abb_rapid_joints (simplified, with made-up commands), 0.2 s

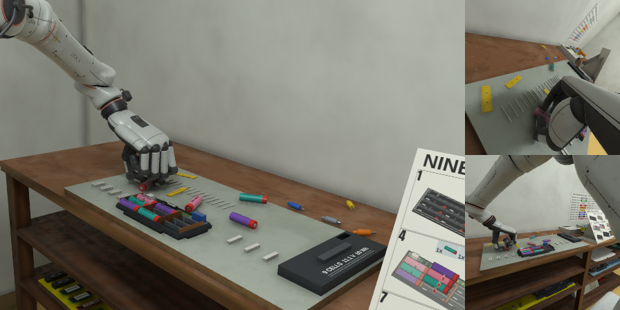R joints -30 33 85 -65 89 90, 649 180 18, 0 -2 -100, 33 -94 2, 4, tips 25 47 155, 25 83 157, 9 61 105, -14 57 94, -30 56 84. Torso joints 372. Base. Camera -110 -701 437, 74 61 -28, 64 -76 5
MoveAbsJ [-30.1,33.0,85.4,-65.0,88.5,90.1], v10, fine, tool0;
g_MoveTo 3.5;
Set_thumb [24.5,47.2,154.7];
Set_index [25.5,82.5,157.4];
Set_middle [9.1,61.5,104.8];
Set_ring [-14.3,56.9,93.7];
Set_little [-30.3,55.5,84.4];
Set_torso [372.3];
Set_base [0.0,0.0,0.0];

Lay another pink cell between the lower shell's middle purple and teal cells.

g_MoveTo 0.0;
Set_thumb [24.5,52.2,151.7];
Set_index [26.5,76.5,153.4];
Set_middle [9.1,61.5,100.8];
Set_ring [-14.3,56.9,89.7];
Set_little [-29.3,55.5,80.4];
